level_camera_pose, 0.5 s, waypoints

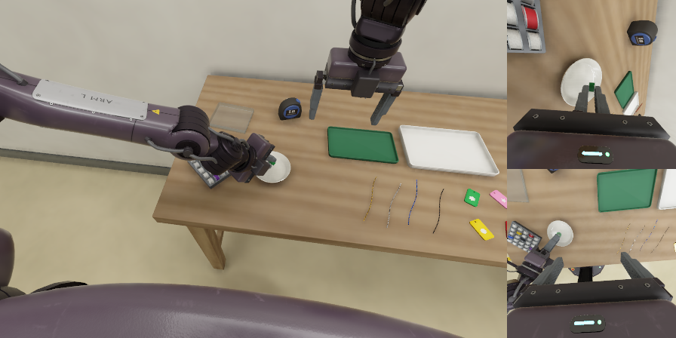R 177 331 350, 0 100 0, 99 0 -13, 110. L 42 521 373, 51 74 44, 56 -67 48, 11. Camera 576, 0 83 56, 100 0 0
R544583338500600500599500487110 L510630343551574544556433548011

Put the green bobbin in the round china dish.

R545583338 L510635343551574544556433548010
